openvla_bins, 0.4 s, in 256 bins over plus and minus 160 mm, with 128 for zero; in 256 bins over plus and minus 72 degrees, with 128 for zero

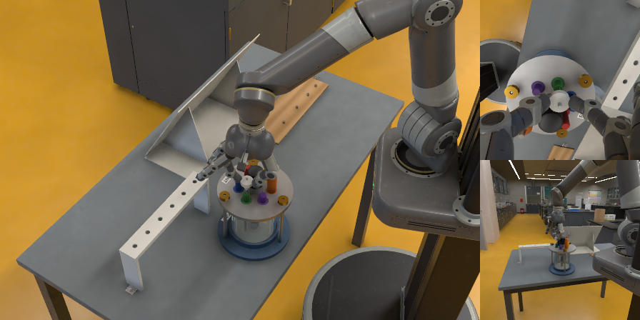R 17 44 1569, -6 67 74, -96 -24 15, 24, tips 0 -25 175, 30 108 170, 0 22 178, -30 98 176. Base. Camera 1431, 0 -69 -73

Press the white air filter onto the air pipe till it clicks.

128 137 138 128 128 128 15 128 128 128 128 128 128 128 128 128 128 128 128 128 128 128
